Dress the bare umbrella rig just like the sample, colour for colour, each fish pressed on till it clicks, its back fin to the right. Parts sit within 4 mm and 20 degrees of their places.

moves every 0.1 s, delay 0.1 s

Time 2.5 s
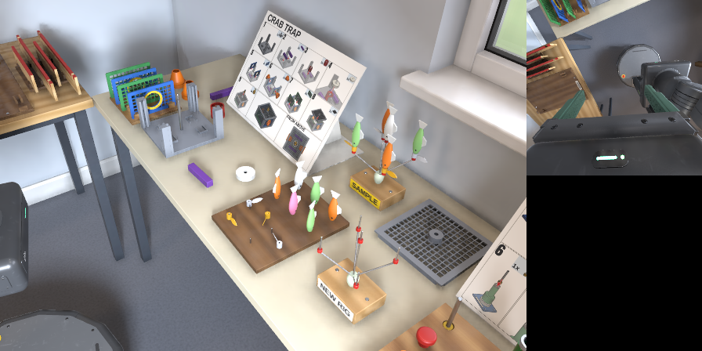C540 R358587495500600500535500406110e353519404

hold
B502498500
B509492500
R502500499 B518483500
B527475500
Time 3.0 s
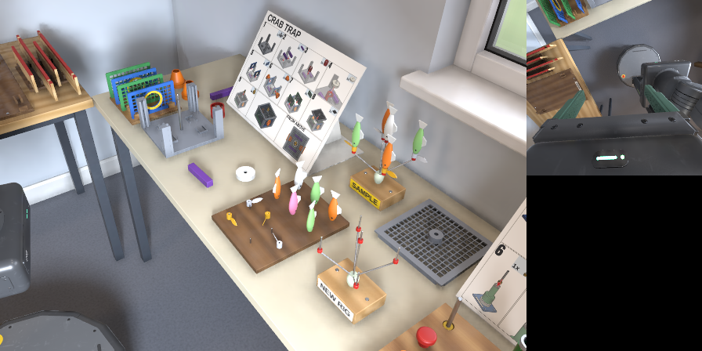C540 R361587495500600500535500406110e355519403

B534468501
B540463501
B544459500
B547456500
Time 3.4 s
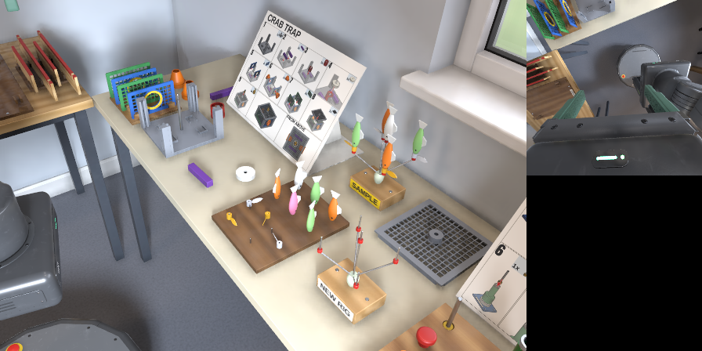C540 R381587486500600500536500407110e372519396

B548455501
B547456501
B544459500
B540463500
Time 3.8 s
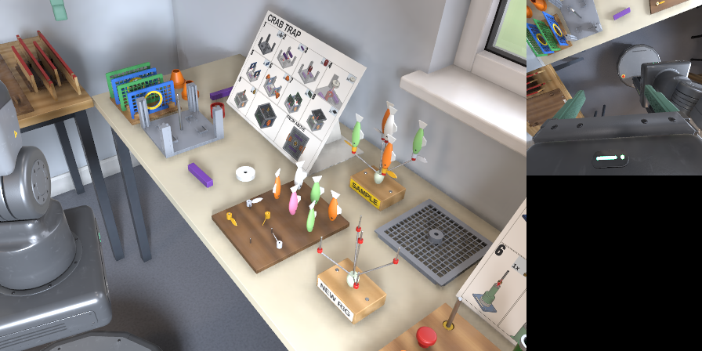C540 R407587476500600500536500407110e398519385

B534468501
B527475501
B518483500
B509491500
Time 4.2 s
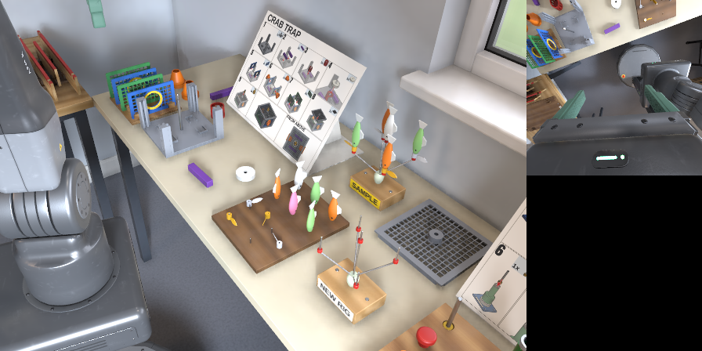C540 R424587469500600500536500407110e417519377

hold
hold
hold
hold
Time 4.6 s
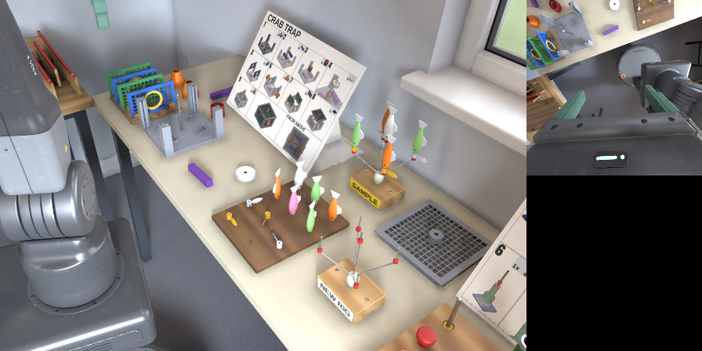C540 R425587468500600500536500407110e420519376

hold
R503503498500502500500
R506507497500504500500
R511513495500507500500
R515518493500510500500
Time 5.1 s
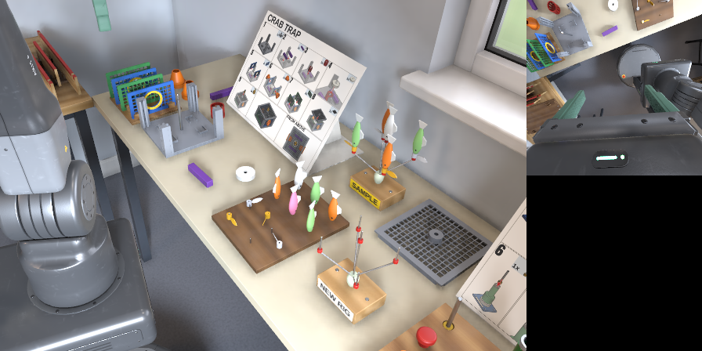C540 R426588468500600500533500406110e420519376

R521525492500514500500
R526531490500516500495
R528534489500518500500
R528533487500519500484
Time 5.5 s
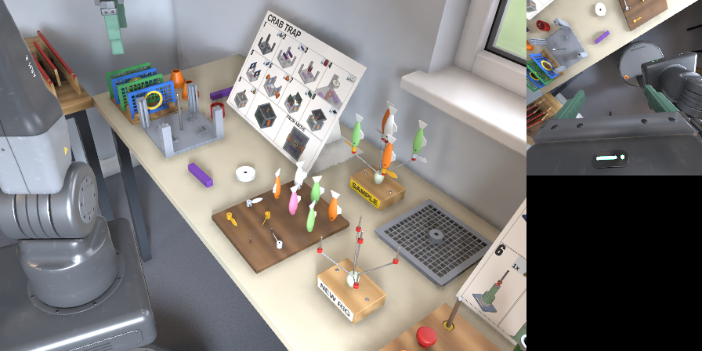C540 R435599464500600500514500401110e419519376

R529533486500519499500
R529534486500519499482
R529534488500519499500
R529533490500519500488
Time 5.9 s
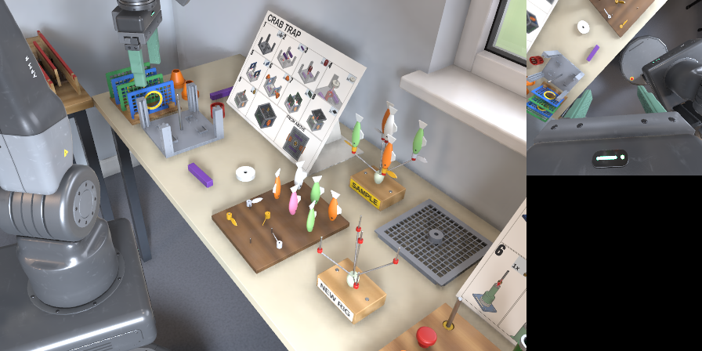C540 R447614459500600500486500401081e418519379

R528532490500519500500
R528533488500519499489
R529533488500519499500
R529534489500519499488
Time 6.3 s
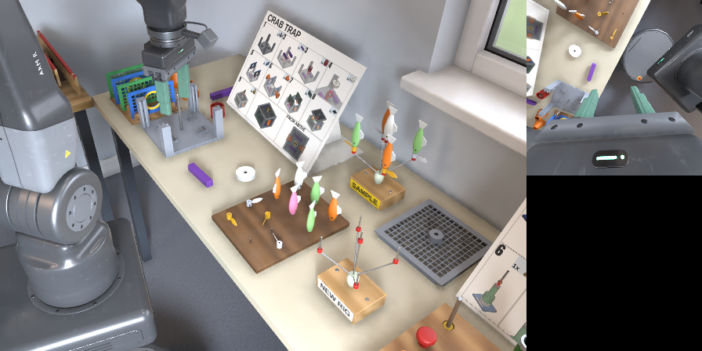C540 R459628454499600500458499409058e419519388

R528534489500519499500
R527534489500519499489
R526535489500519499500
R526537489500519499495
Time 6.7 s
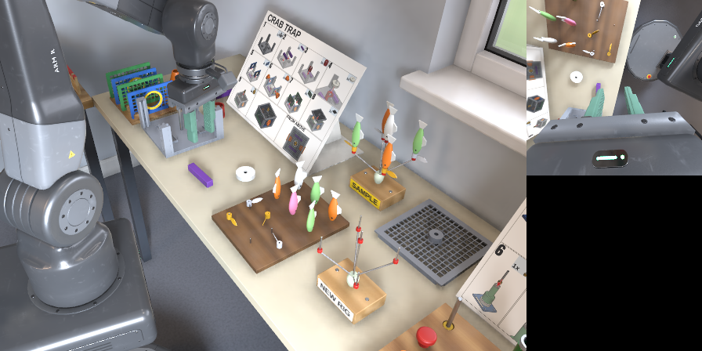C540 R471643449499600500434499425035e426520400

R522539491500519499500
R517541494500518500500
R511542497501511500500
R505540498
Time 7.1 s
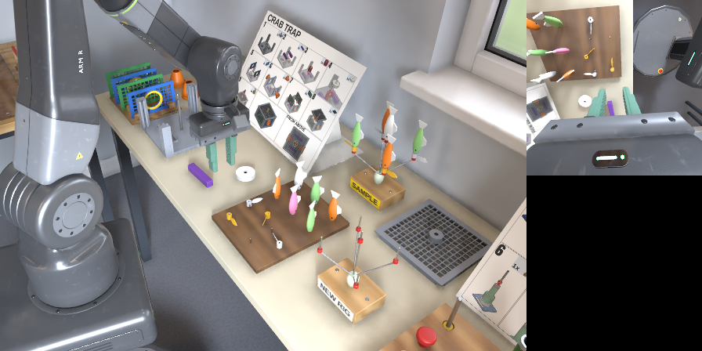C540 R480660446499600500416499446030e439525415

R501535499500500499500
R500528500
R500520500
R499512499
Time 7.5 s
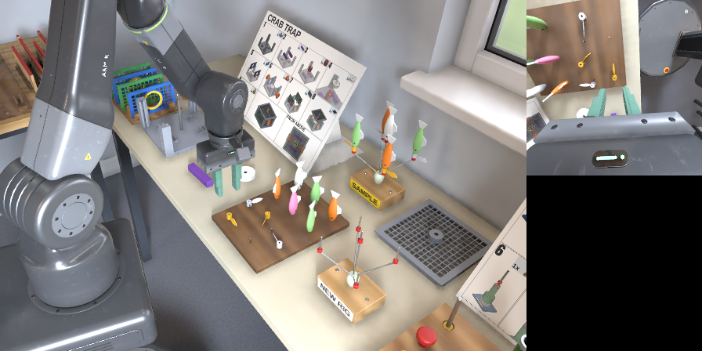C540 R482674445500600500414499449030e449532428

R499505499
hold
hold
hold
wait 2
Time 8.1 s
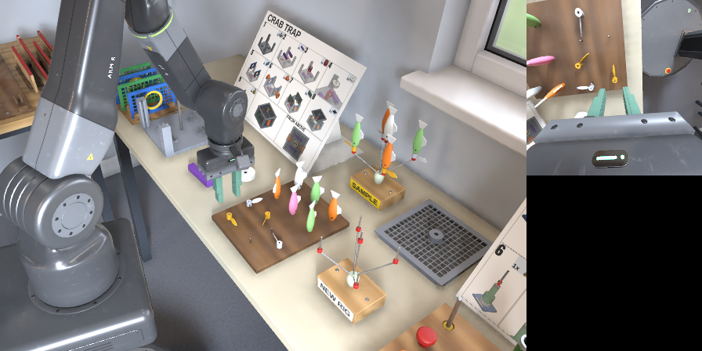C540 R482679446500600500414500449030e451534431

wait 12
R499501498
R500504497
R500507497
R501509497500500500497
R500513498
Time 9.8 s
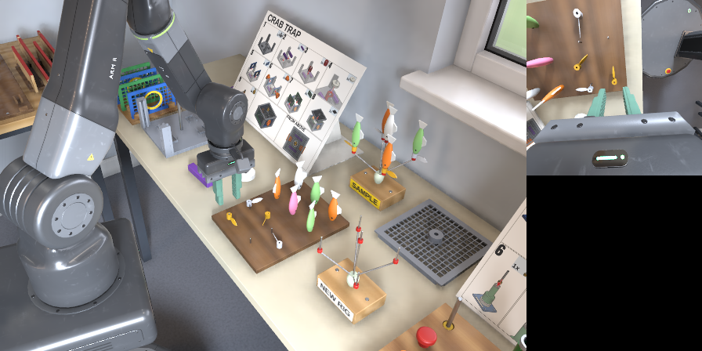C540 R482680445500600500414500449030e452535432

R500516498500500500495
R500517498
R500517497
R499514498
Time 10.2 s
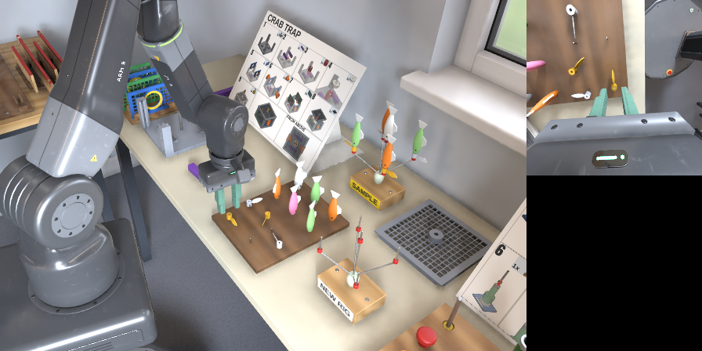C540 R482686444500600500414500449025e457540437

R499511499
R499507499
R499505499
hold
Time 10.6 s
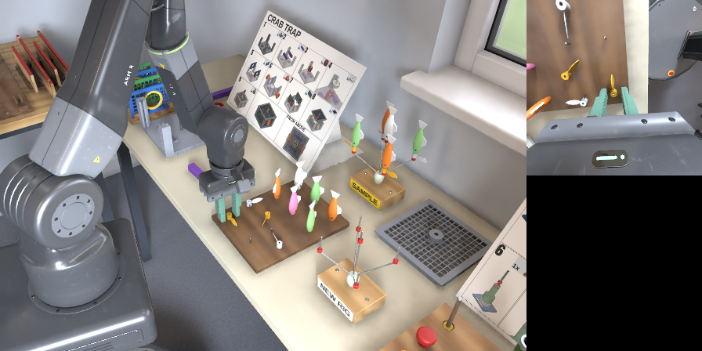C540 R482692444500600500414500449025e460544441

hold
hold
R499499500500500500495
hold
hold
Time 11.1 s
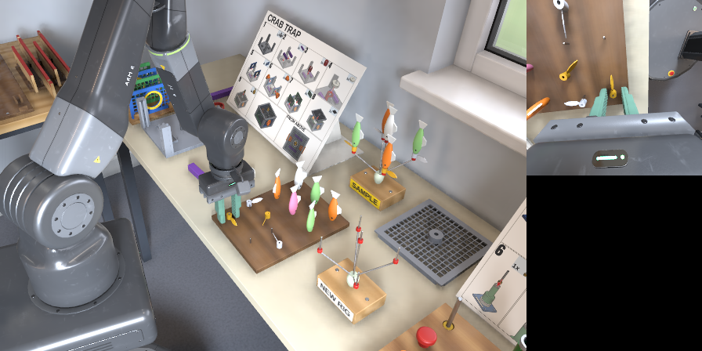C540 R482693444500600500414500449025e460544442

R500500499
R500500499500500500495
hold
R500499499501500500495
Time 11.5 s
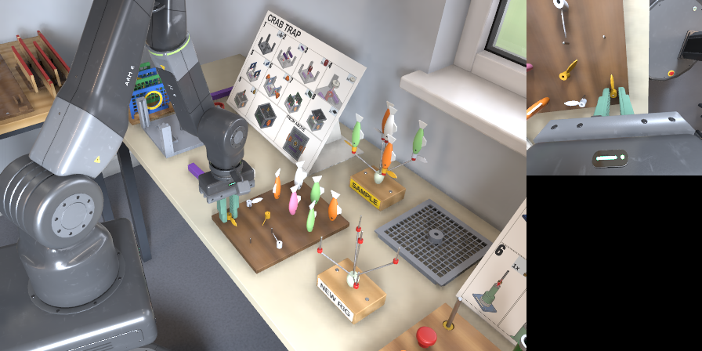C540 R482693444500600500414499449015e460544442

hold
R499499499500500500497
R499500499
R499500499500500500497
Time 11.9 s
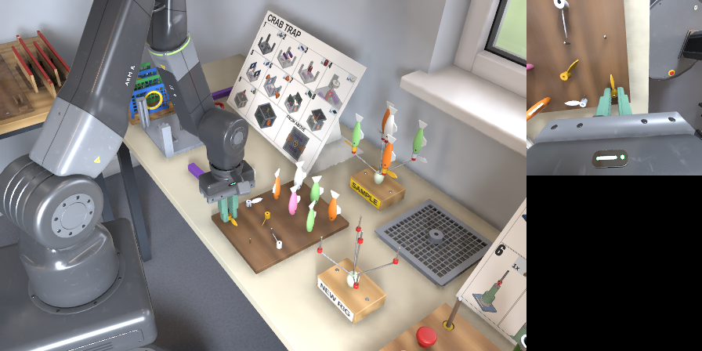C540 R482693444500600500414500449011e460544442

hold
hold
R500495499500500500497
R500490499
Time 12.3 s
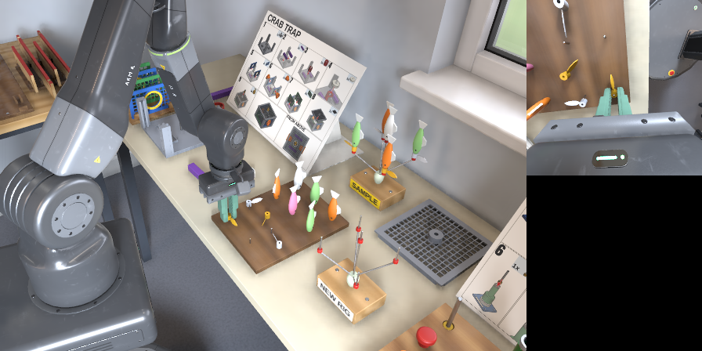C540 R482693444500600500414500449011e460544442

R499484500
R499479500
R501472498
R504467494
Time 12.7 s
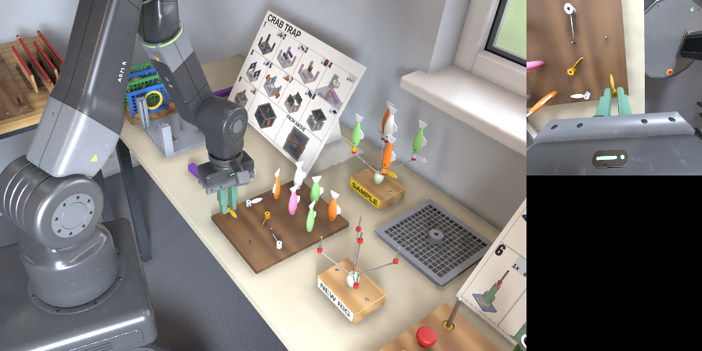C540 R482685444500600500414500449011e456539437

R510467488
R516469483
R521472478
R522473476
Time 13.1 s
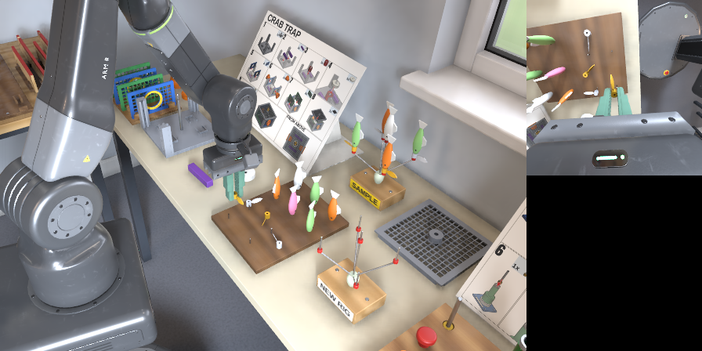C540 R487671439500600500414500449011e451531423

R522475475
R521476475
R521477475
R523477475
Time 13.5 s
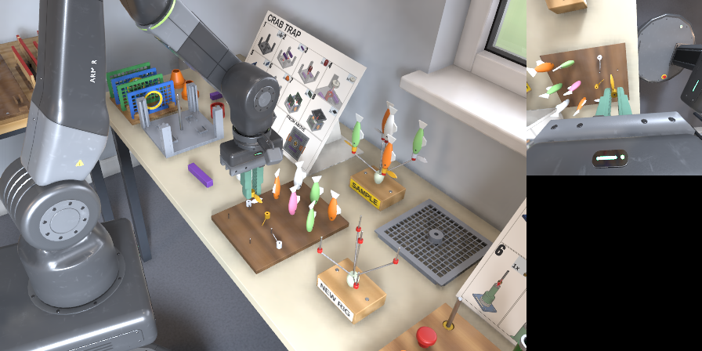C540 R495662429499600501414500449011e448526411

R523478474
R522479474
R522481473499499499500
R524484472
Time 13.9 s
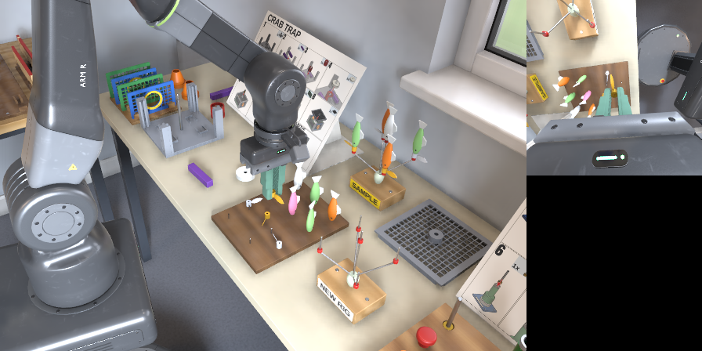C540 R506651417500600500414500449011e447524403

R526490471
R526495470500500500500
R525498470
R524499470
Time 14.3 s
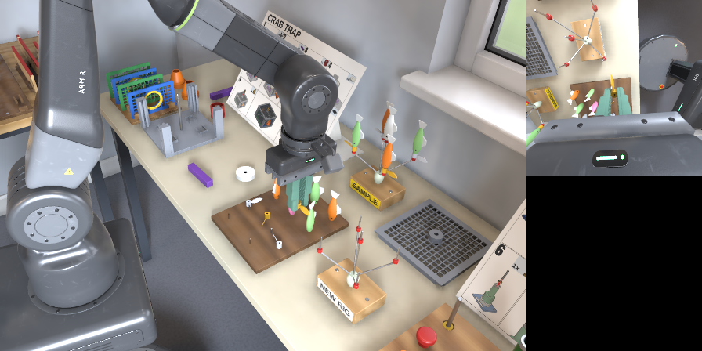C540 R517648404500600500415500448011e451524398

R524500470499500500497
R525501470
R526500470
R525500471
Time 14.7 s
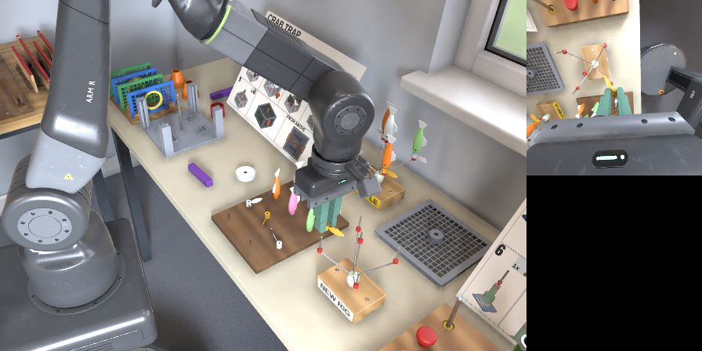C540 R529648391499600500415499448010e459527395

R524501471
R522503473
R516507480
R510512488
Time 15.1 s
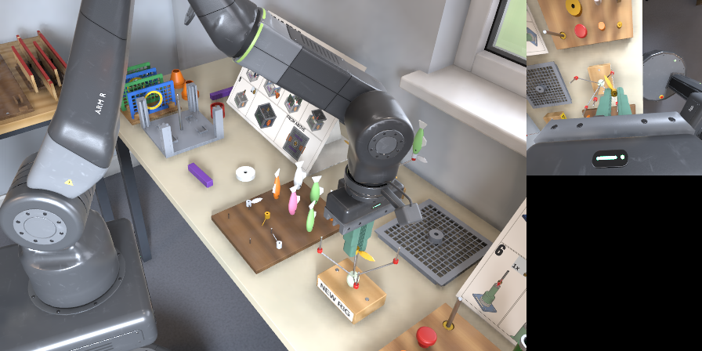C540 R539649379499600500415499448010e468531391

R504512494500499499500
R501509498
R499504500
hold
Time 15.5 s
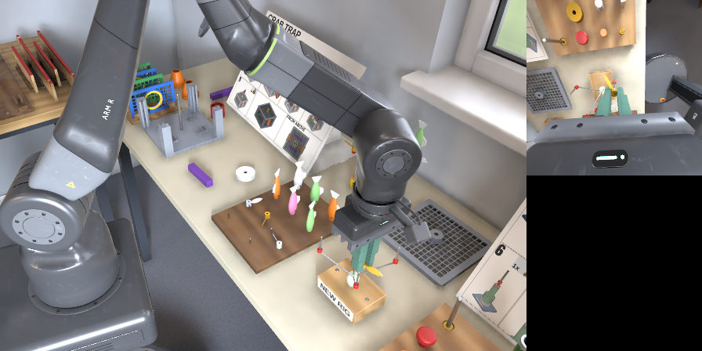C540 R541654377500600500415500447010e473533389

hold
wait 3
R498499501
hold
hold
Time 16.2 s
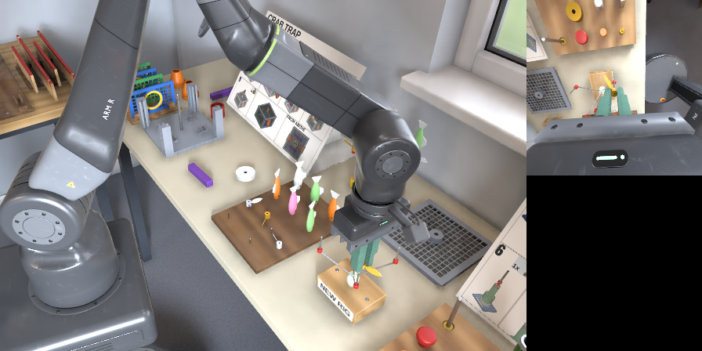C540 R541654377500600500415500447010e473533389

hold
R499500500499502500500
R499501501499504500500
R499502501498507499500
R499502500497510498500
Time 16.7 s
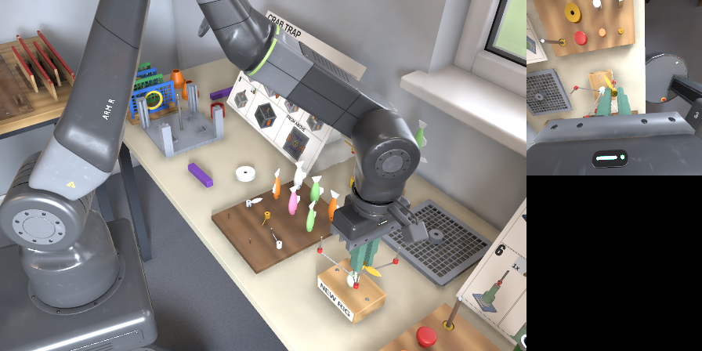C540 R541654378500600499414499450010e473534390

R499502500496513498500
R499503501495514498500
R499503501495513498500
R498502500496511498500
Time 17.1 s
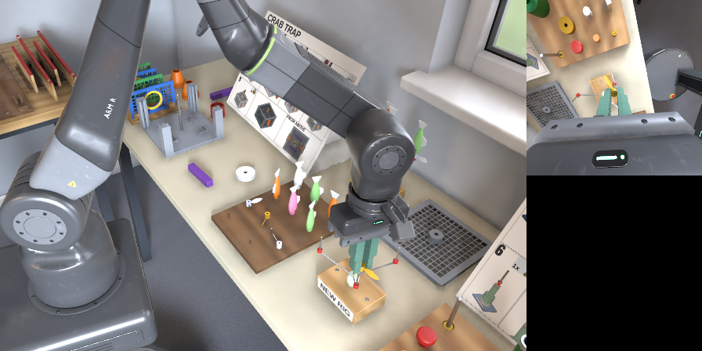C540 R541656378502600493406499466010e473534391

R498501500498508499500
R499501501499505499500
R500500500499503499500
R499499500
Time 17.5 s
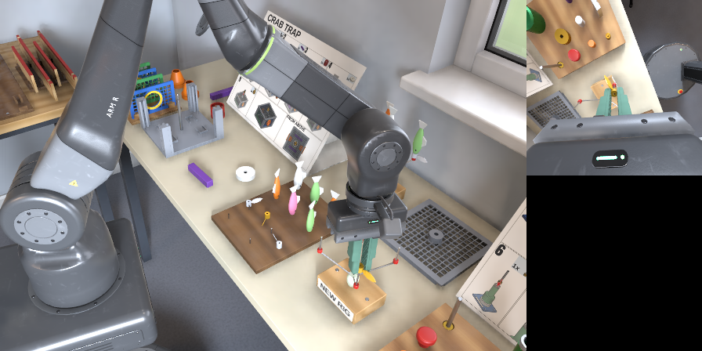C540 R541657378502599489402500478010e474534393

hold
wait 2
R499500500
hold
R499501501
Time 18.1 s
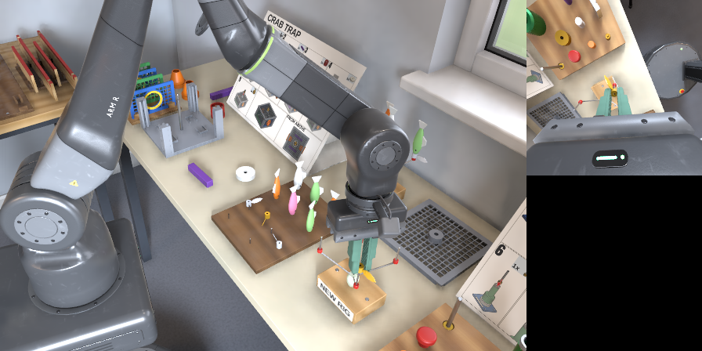C540 R541657378503599489402500479010e474534393

R498502501
R498503501
R499502500
R499503500
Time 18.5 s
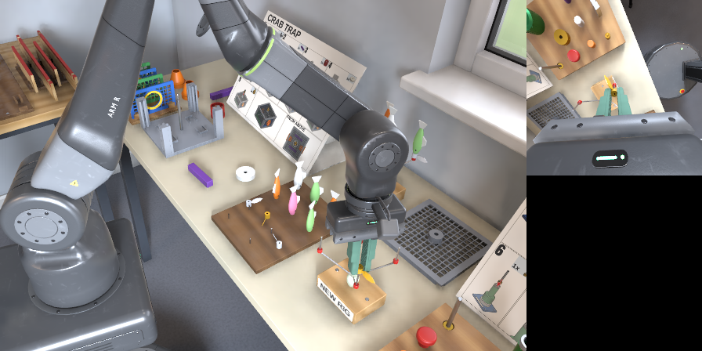C540 R541658378503599489402500479010e474534393

R499505500
R499499500
hold
hold
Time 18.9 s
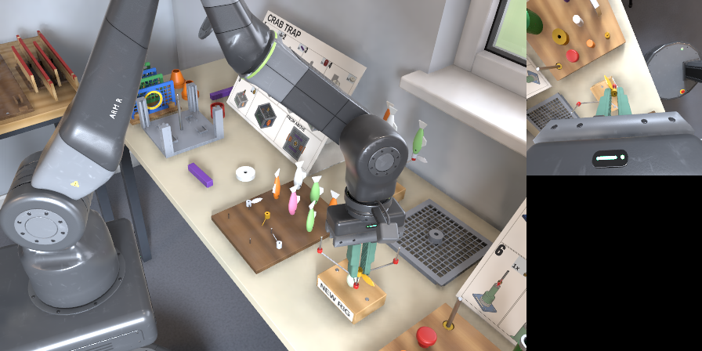C540 R541659378502599489402500479010e475535393

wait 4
R499500501
R498501500
R498503500
R499505500
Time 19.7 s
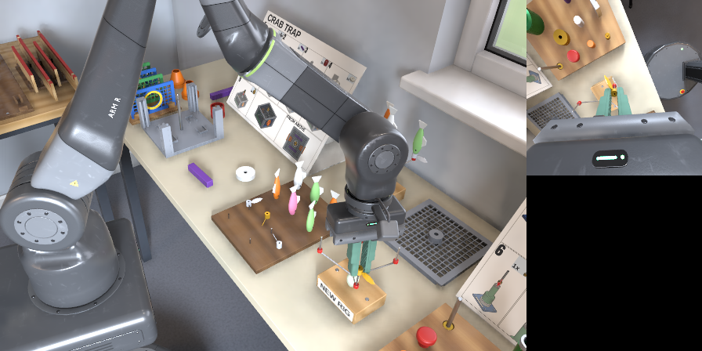C540 R541659378503599488402500479010e474535393

R499505501
R499504501
R499504501
R498505501
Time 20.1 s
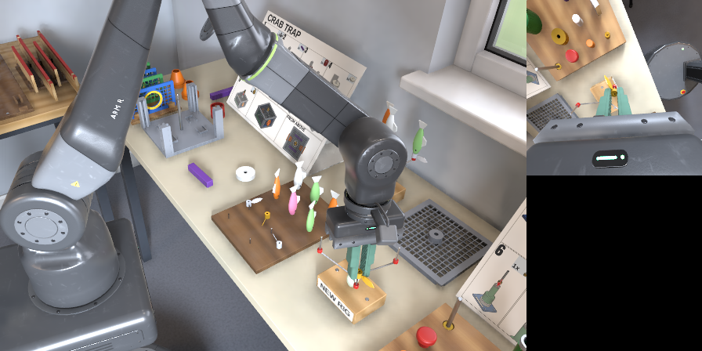C540 R541661378503599488402500479010e476535393

R498505501
R498505501
R499505501
R499499500
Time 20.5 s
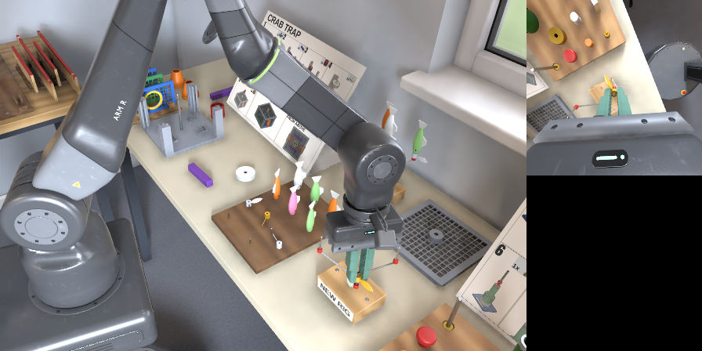C540 R541663378503599488402500479010e477536393

hold
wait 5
R499500501
R499502501
R499503501
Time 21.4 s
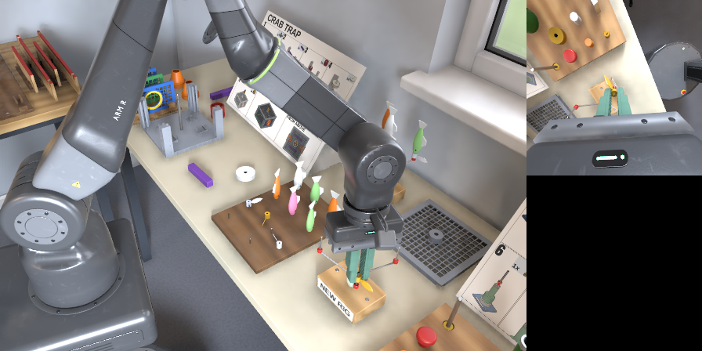C540 R541663378503599489402500479010e477536393

R499504501
R499504501
R499504500
hold
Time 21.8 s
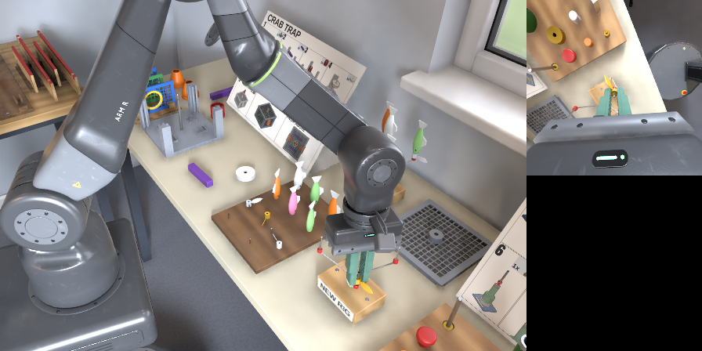C540 R541665378503599488402500479010e479537394

hold
hold
R499499500500500500515
hold
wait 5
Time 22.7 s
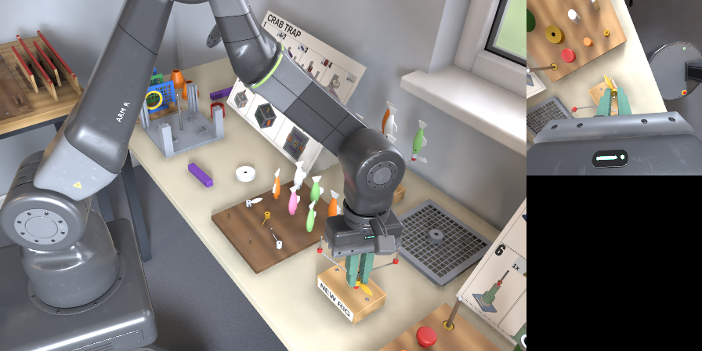C540 R541665378502599489402500479010e479538394

hold
hold
hold
R498496500
R498491501
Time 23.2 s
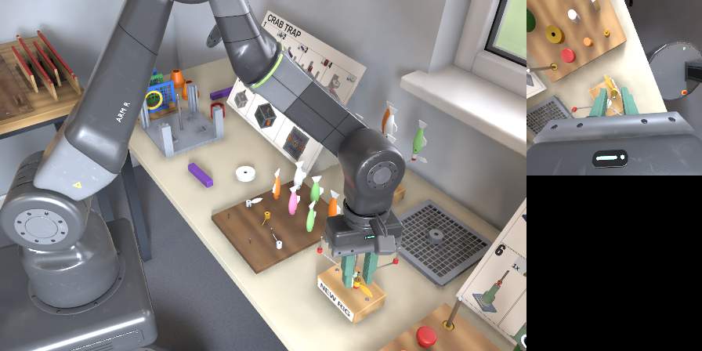C540 R541665378502599489402500479025e479538394

R499484501
R499479501
R498473502
R494470506
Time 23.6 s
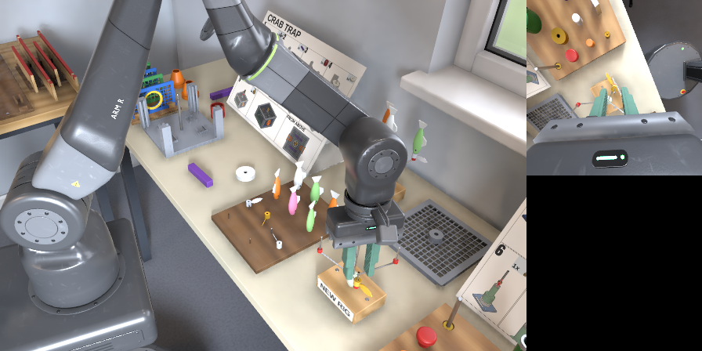C540 R541659378503599489402500479025e475535393

R488476516501502500500
R481486525502504500500
R477494531502504501500
R476498532503504501500
